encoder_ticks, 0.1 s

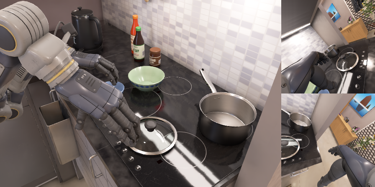R joints -62 74 42 88 -59 -98 -6, 521 15 249, 0 0 -100, 100 0 0, 96, tips 15 -12 123, 21 106 124, 4 106 125, -13 107 122, -28 104 102. L joints -59 -14 96 139 41 -76 -14, 399 308 151, 46 0 -89, -89 0 -46, 73, tips 15 -3 125, 21 -91 126, 4 -92 125, -12 -92 122, -28 -93 108. Torso joints 625. Camera 663 -298 576, -18 79 -58, 98 20 -2
1348,2885,2523,3046,1374,933,1982,96,15,-12,123,21,106,124,4,106,125,-13,107,122,-28,104,102,1380,1886,3143,3626,2518,1179,1887,73,15,-3,125,21,-91,126,4,-92,125,-12,-92,122,-28,-93,108,625

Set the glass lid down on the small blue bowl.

1347,2885,2522,3046,1373,933,1984,96,15,-12,123,21,106,124,4,106,125,-13,107,122,-28,104,102,1538,1945,2927,3590,2455,1266,1836,74,15,-2,125,21,-91,126,4,-91,125,-12,-92,122,-27,-94,107,624
